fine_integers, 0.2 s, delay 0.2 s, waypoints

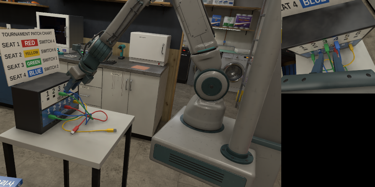R 571 175 172, 63 6 -78, 8 -100 -2, 24. Base. Camera -46 743 453, 43 -84 -33, -87 -48 10
57135,17462,17224,-29228,-1061,-10320,2374,0,0,0

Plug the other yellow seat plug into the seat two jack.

53347,17073,15724,-30222,7040,-10582,2374,-1,4,2
